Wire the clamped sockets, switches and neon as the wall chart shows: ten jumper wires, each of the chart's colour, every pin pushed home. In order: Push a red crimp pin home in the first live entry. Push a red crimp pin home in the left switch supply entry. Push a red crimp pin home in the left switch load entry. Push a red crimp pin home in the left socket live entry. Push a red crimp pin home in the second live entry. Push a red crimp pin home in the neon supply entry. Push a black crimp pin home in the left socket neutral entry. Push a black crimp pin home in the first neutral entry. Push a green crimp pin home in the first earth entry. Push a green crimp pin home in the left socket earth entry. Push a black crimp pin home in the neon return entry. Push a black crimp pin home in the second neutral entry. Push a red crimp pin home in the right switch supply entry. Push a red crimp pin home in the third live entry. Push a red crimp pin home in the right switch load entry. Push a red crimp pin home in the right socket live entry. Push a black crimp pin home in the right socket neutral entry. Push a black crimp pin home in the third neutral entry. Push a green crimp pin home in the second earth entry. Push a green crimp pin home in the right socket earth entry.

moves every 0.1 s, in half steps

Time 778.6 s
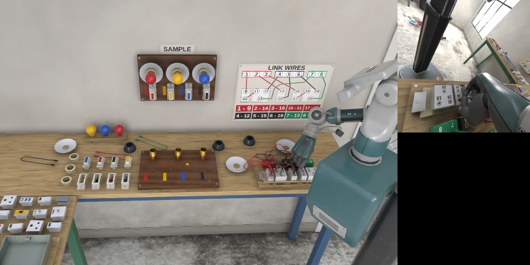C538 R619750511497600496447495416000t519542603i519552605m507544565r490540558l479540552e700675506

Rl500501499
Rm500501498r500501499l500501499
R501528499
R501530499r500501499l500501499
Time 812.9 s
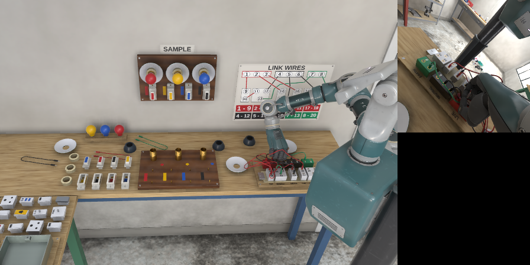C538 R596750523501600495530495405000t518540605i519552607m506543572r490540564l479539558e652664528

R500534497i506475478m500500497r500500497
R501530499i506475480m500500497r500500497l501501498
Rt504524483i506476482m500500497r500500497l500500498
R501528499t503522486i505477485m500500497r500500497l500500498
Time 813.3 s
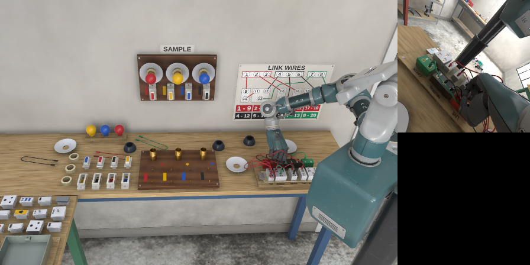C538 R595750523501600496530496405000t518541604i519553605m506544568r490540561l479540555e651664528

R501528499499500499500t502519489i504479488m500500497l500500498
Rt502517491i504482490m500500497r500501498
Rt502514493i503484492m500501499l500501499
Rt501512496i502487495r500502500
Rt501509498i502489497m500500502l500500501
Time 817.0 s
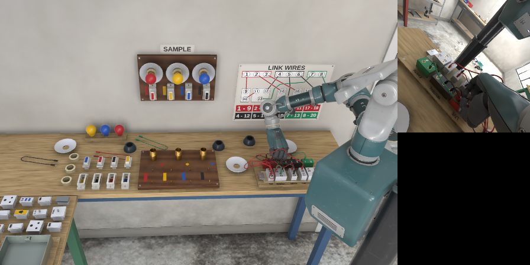C538 R596749523501600495530495405000t518537606i519557607m507542569r490540563l479539556e652664528

Rt500495501m500500502r500500502l500500504
Rt500499500i500501500m500500502r500499503l500500502
R500500497m500501504r500500502
R500490497
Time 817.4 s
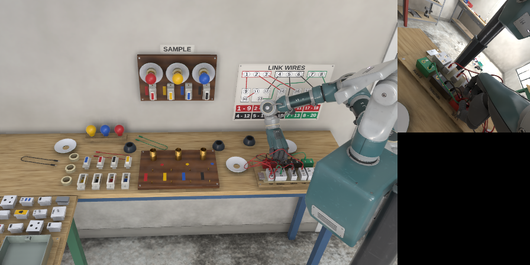C538 R596749523501600495530495405005t518532606i518562608m507543571r490540565l478539560e652664528

R501472496r500500501
R500448494500498500500
R499430493501494501500e507464499
R497414492501492501500
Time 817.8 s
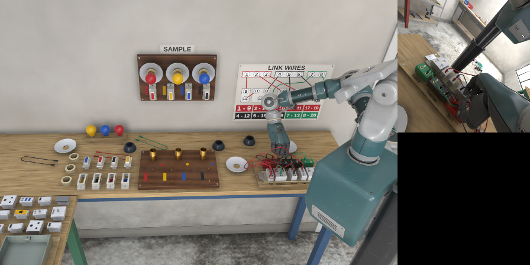C538 R596741523501600495531495405005t518533606i518561608m507544574r490540566l479539560e655659528

R497404489501490501500
R497406483501484501500
R496418476501472504500
R493442470501466504500
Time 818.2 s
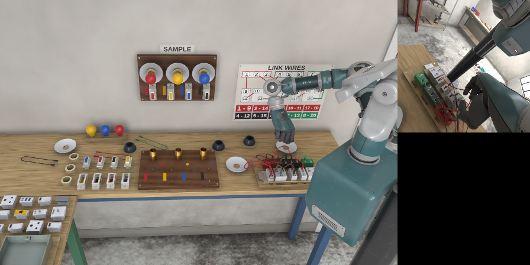C538 R595720520499600496544497410005t518533606i518561608m507544574r490540566l479539560e657651527

R493476470503466506500
R493498476501470504500
R496504482500478503500
R497504489500488503500
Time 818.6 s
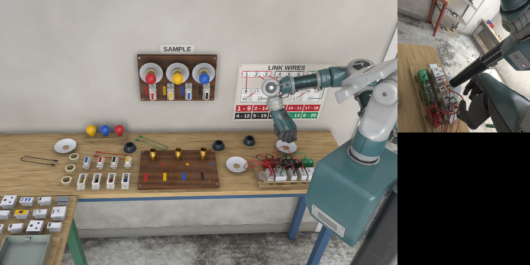C538 R594717515496600497562500422005t518533606i518561608m507544574r490540566l479539560e654649527

hold
R501500496500498500500
hold
hold
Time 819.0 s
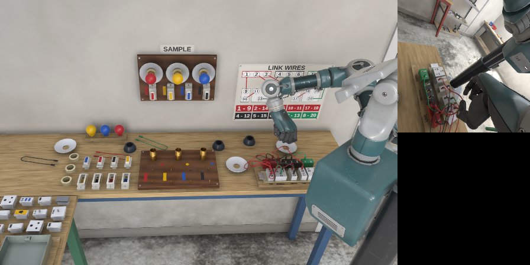C538 R594718515496600497564500423005t518533606i518561608m507544574r490540566l479539560e654649527

B502502502
B508509507
R497500497 B516518514
B525528522
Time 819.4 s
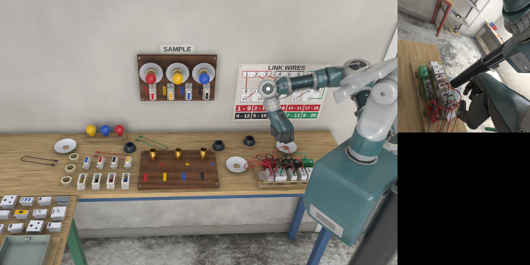C538 R591718515495600497565500424005t518533606i518561608m507544574r490540566l479539560e647649528

B532537530
B538544535
B541548538
B542550539
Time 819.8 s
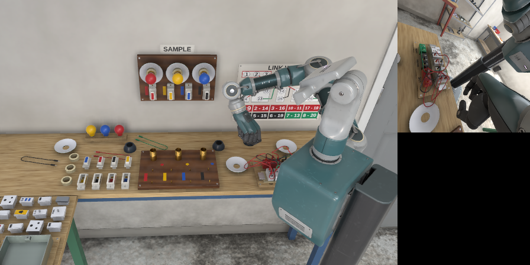C538 R553718511496600496573500431005t518533606i518561608m507544574r490540566l479539560e612649530

B541549539
B540547538
B537543535
B532538530
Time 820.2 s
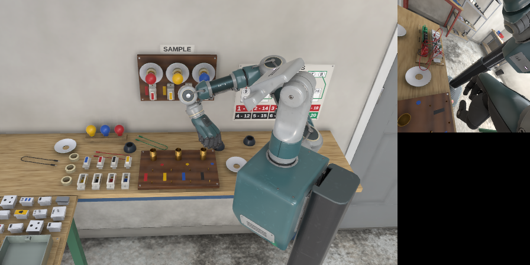C538 R515718504497600496580500440005t518533606i518561608m507544574r490540566l479539560e572649529

B525530524
B518521517
B509510509
B504504503
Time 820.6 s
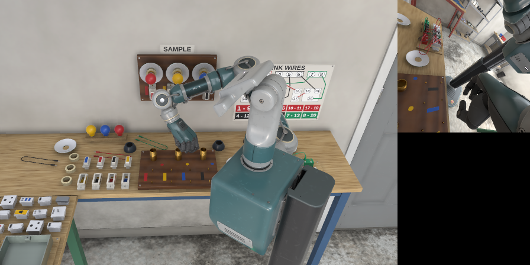C538 R497718498497600496583500444005t518533606i518561608m507544574r490540566l479539560e553649527

B507504505
B517510511
B527517518
B535523524
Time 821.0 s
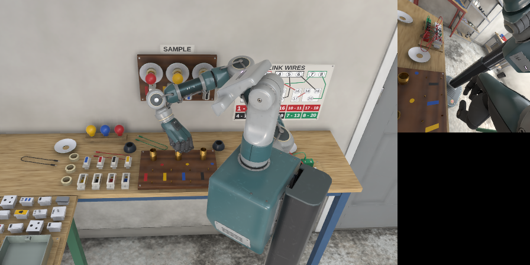C538 R493718498496600496584501446005t518533606i518561608m507544574r490540566l479539560e542649527

B541527529
B546530532
B548532534
B549533534
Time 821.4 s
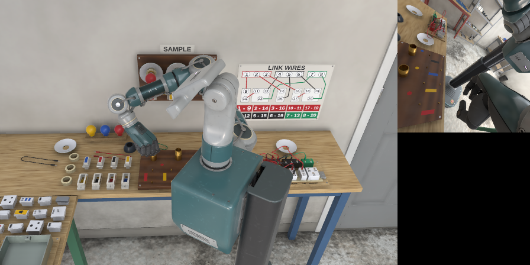C538 R462718492498600495589500454005t518533606i518561608m507544574r490540566l479539560e508649526

B549532534
B547531533
B543529531
B538526527
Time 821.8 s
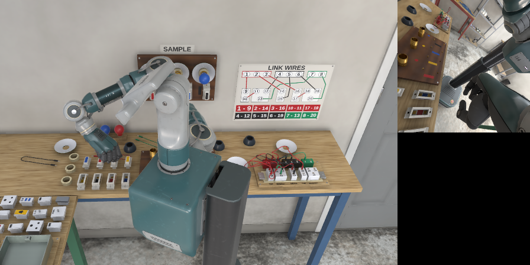C538 R425718482498600495593500464005t518533606i518561608m507544574r490540566l479539560e472649521

B532521523
B524515517
B515509511
B507504505
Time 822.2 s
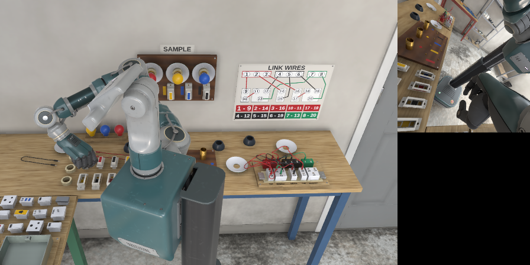C538 R407718475498600495595500469005t518533606i518561608m507544574r490540566l479539560e454649518

hold
hold
hold
hold
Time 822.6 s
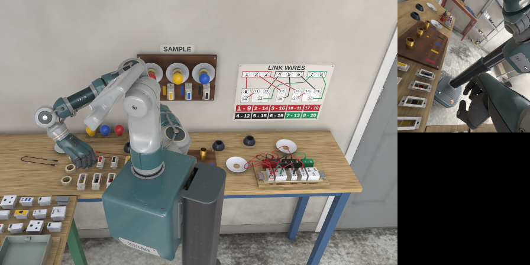C538 R408718475498600495595500469005t518533606i518561608m507544574r490540566l479539560e453649517

hold
hold
hold
hold
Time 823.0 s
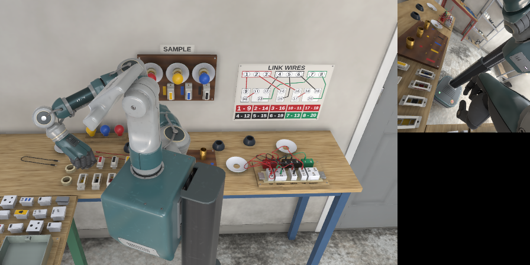C538 R407718475498600495595500469005t518533606i518561608m507544574r490540566l479539560e452649517

R501476501500498500500t500498500i500502500
R501454507500494500500
R500436525497482500500
R500434545493470499500e514472500
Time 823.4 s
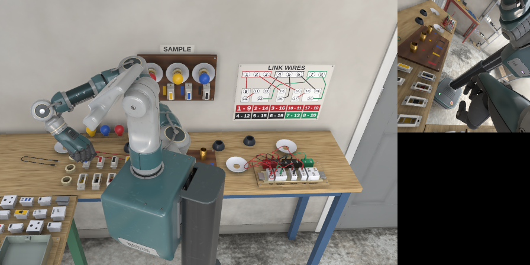C538 R407712477498600495596500472007t518531606i518563608m507544574r490540566l479539560e454647517

R498444568491458497500e510474499
R496462581491448497500e506470494
R495478588490444496500e501454487
R496486589491444494500e497444480
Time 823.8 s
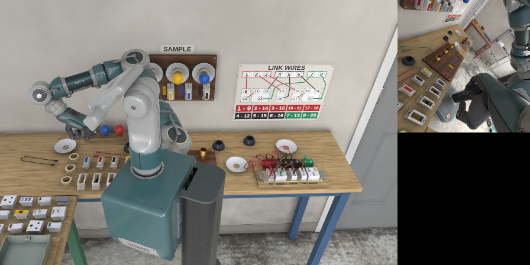C538 R406701494504599486600497509008t518531606i518563608m507544574r490540566l479539560e456639516

R496494592493444493500e494454480
R496504592494442492500e493476487
R496524595494442492500e493502499
R496546592496444493500e492522506
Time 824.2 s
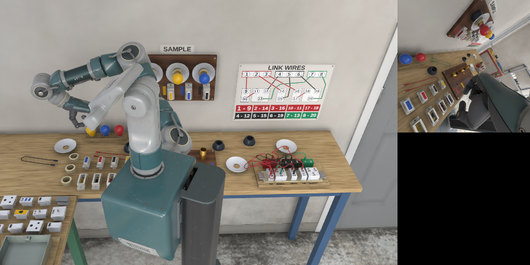C538 R406702514516597484587494548008t518531606i518563608m507544574r490540566l479539560e455633514

R496574583497452492500e486534506
R496594572499458493500
R496606558500464494500
R499612547501470496500e480566509
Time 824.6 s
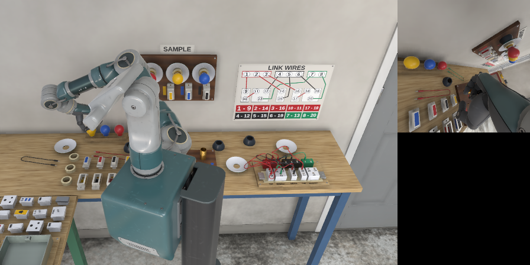C538 R405720530526596487568492573008t518531606i518563608m507544574r490540566l479539560e452641515

R499616541501474496500e485582510
R499616538500478497500e484588507
R499604533501482499500e484578502
R499588524501486499500e484562496
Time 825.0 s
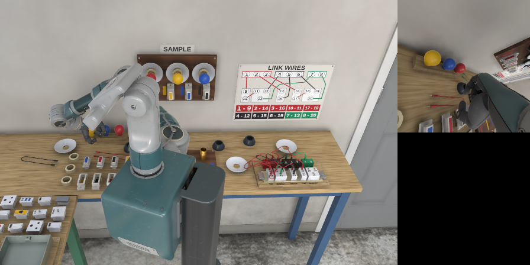C538 R405743539531595490556490582008t518531606i518563608m507544574r490540566l479539560e449657517

R500566514501490501500e489548497
R501544504501494501500
R503522500e503526500
hold
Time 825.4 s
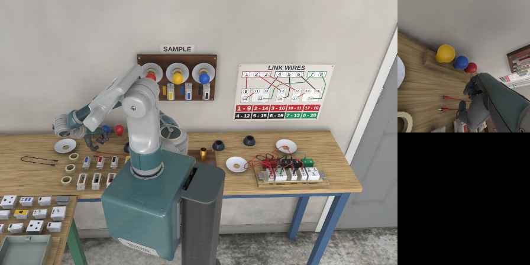C538 R405753541532595492551490585008t518531606i518563608m507544574r490540566l479539560e447665516

hold
R500498497
hold
hold
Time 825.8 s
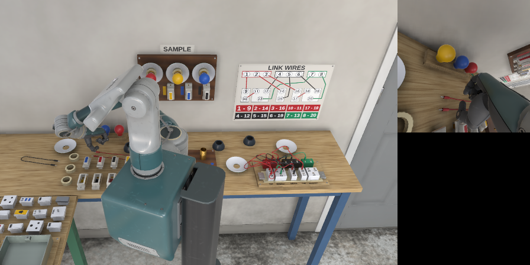C538 R405754541531595492552490585008t518531606i518563608m507544574r490540566l479539560e448665516

hold
hold
hold
R503496497
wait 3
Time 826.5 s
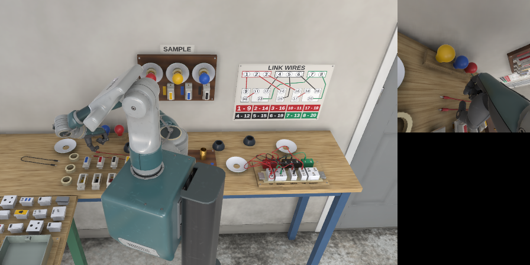C538 R405753541531595492552490585008t518531606i518563608m507544574r490540566l479539560e448665516

R499506499504498513500t500502499i500498499
R496516501510496527500t501508497i501492497m500500498r500500498l500500498
R496530504514496539500t500503499i500497499m499500500r500500499l501500500e551516522
R494536506514496545500t501508497i501493497m500500498r500500498l500500498e558526524
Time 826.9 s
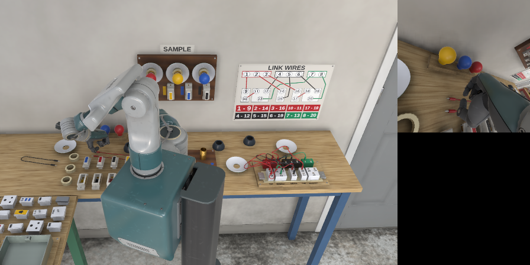C538 R403758543511599500551494586000t518536604i519558606m506544573r490540565l479539559e454666519

R496536504512498540500t499497502i499503502m500500501r500500501l500500501e541518515
R496532501509498528500e521512507
R496522499506500514500e507514501
R500516497503500506500t500498501e503514500
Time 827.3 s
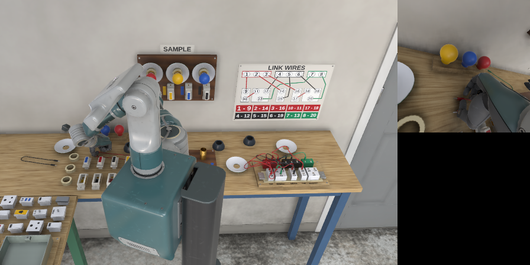C538 R401764544494600506551498586003t517534606i518561608m506544574r490540566l479539560e460669521

hold
R501506499
Rt500498501
hold
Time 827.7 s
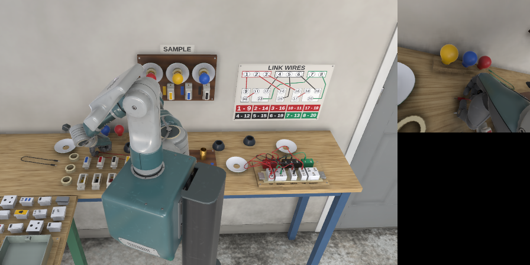C538 R401765544493600505551499586003t518534605i518561608m506544574r490540566l479539560e460670521

Rt500498502
Rt500497502
hold
Rt500497502
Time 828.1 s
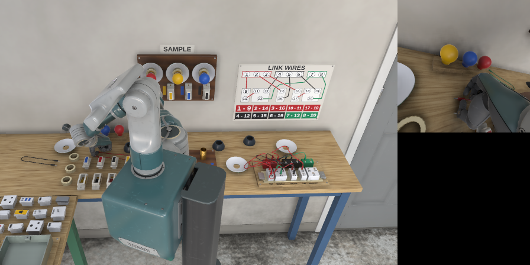C538 R401765544492600505551499586004t518533606i518561608m506544574r490540566l479539560e460670522

R501502496
R503498497
R506498500t500498502
R509498506
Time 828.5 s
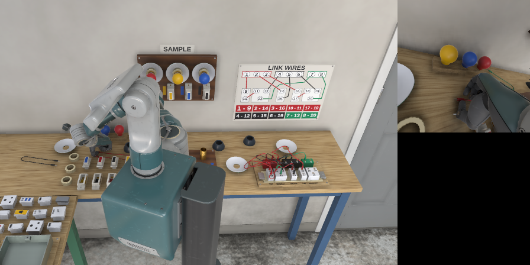C538 R401764544493600505551499586006t518531607i518561608m506544574r490540566l479539560e461669522

R511498508
R510498510
R510498510
R509500511t499501499
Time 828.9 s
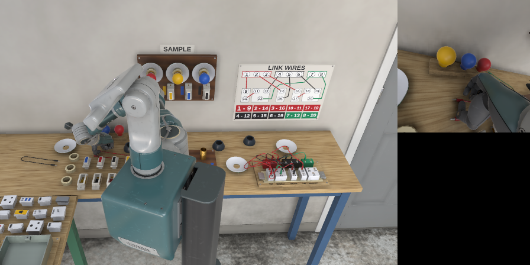C538 R403764547493600506551499586006t518531608i518561608m506544574r490540566l479539560e462669522

R506498506507500496500
R500498497514500491500t500502499
R497500492513500493500
R500504494
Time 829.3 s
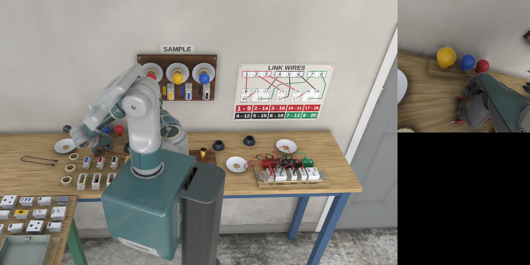C538 R403765547498599513551490586004t517533606i518561608m506544574r490540566l479539560e459670521

R503504497503500500500
hold
Rt500499500
hold
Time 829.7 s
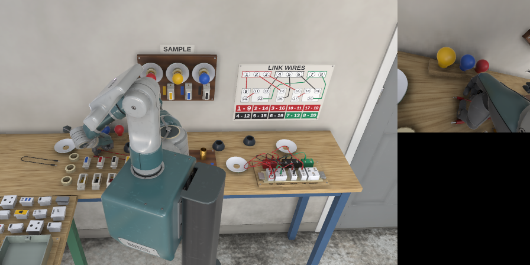C538 R403765547497599514551490586004t517533606i518561608m506544574r490540566l479539560e459670521

hold
hold
Rt500499501
Rt500500501i500498500
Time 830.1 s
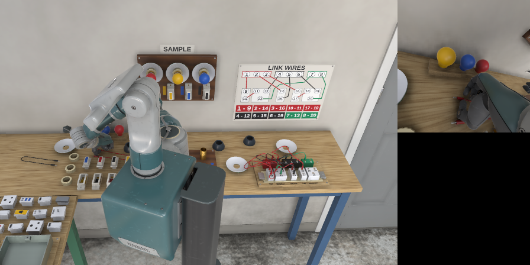C538 R403765547497599513551490586005t517533605i518561608m506544574r490540566l479539560e459670521

R503500497t500504501i501495500
R503498497
R501496499i501495500
Rt500502500i500495500
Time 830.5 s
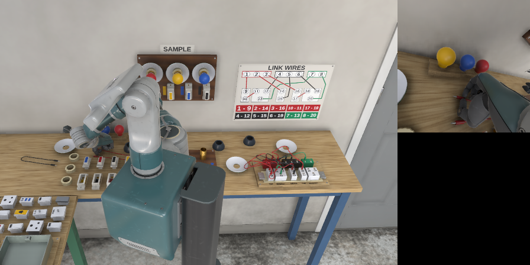C538 R403765547497599513551490586000t517537606i519555608m506544574r490540566l479539560e459670521

Ri500495500
Rt500498500i500499500
Rt501507496i502493495m500500499r500500499l500500499
Rt503518488i504484487m500500497r500500497l501500497
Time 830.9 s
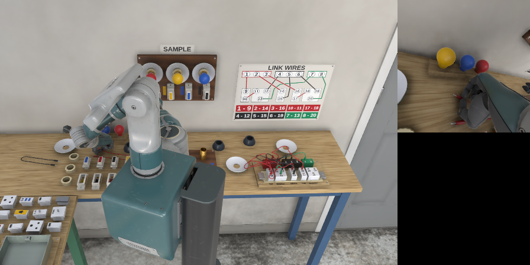C538 R403764547497599513551490586000t518537606i520553608m506544573r490540565l478539559e459670521

R503496497t504525481i505477480
R503492497t504526481i505476479m500500497r500500497l501501497
R501482499t504524482i506477481m500500497r500500497l501500497
R500472497t504525482m500500497l500500498
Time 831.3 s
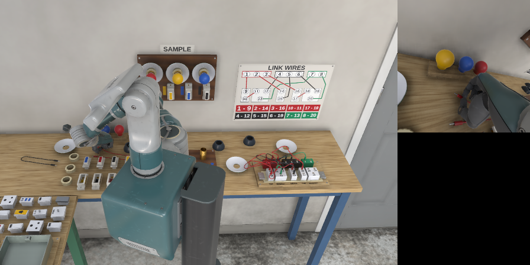C538 R403762548497599513551490586000t518538606i519552607m507544569r490540561l479539555e460669521

R501470496t504526481i506476479m500500497r500500497l500500498
R501472496
R501480499t504526480i506475478m500500497r500501497l500501498
hold
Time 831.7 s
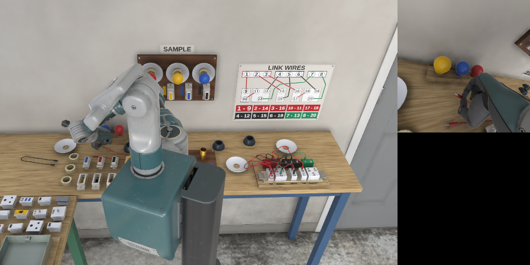C538 R403757547497599513551490586000t518539606i519552608m507544566r490540558l479540553e462667522

Rm500500497l500501498
Rt504526479m500501498r500501499
hold
hold
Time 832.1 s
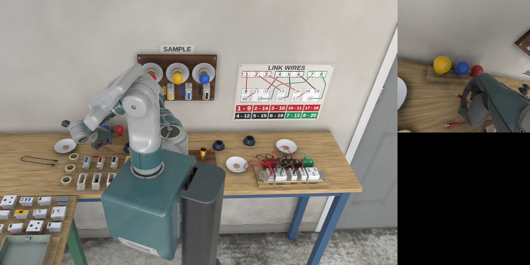C538 R403757547497599513551490586000t518539606i519552608m507545564r490541557l478541551e462667522

Rm500500499r499501499l500501499
hold
hold
hold
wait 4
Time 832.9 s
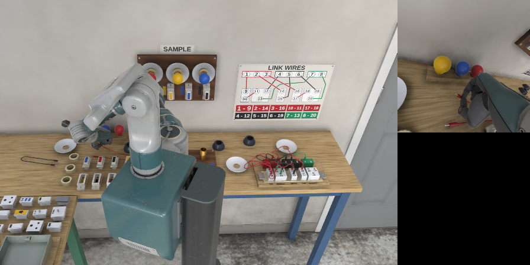C538 R403757547497599513551490586000t518539606i519552608m507545563r490542556l478542551e462667522

R500506497
R500516497
R503524497
R501524499
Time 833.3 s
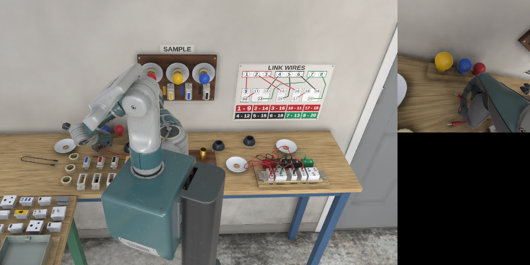C538 R404761547498599513551490586000t518539606i519552608m507545563r490542556l478542551e461668522

R501520499
R500514497
hold
hold
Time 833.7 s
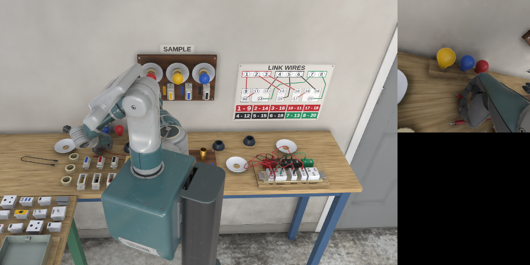C538 R403764547497599513551490586000t518539606i519552608m507545563r490542556l478542551e460670521

R503498497
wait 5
Rt504525481i506476479r500501500l500500501
Rt502516489i503486488m500499504r500500502l500500502
Rt501501498i500502497m500498508r500498506l501498507
Rt500492501i499511500m500498508r500498508l501498504
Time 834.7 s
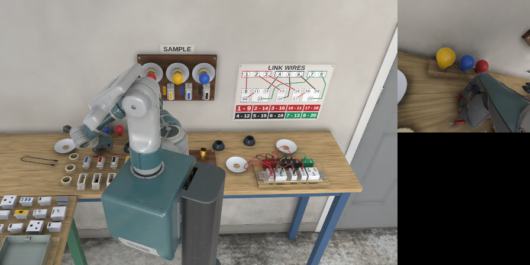C538 R403764547497599513551490586000t518539606i519553607m507543567r490542559l478541553e460670521

Rt500491501i498511500m500500505r500499507l501498506
Rt500491501i499509501m500500502l501499503
Rt500497500i500503500m499501503
Rr500500501l500500501
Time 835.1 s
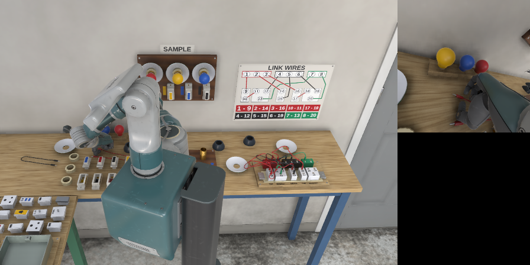C538 R403764547497599513551490586009t518530606i518564608m506543572r490540566l479539559e460670521

R501494496499500499500t500501500i500499500m500501502
R499486490499500496500
R497474486494502489500
R500464480486504477500
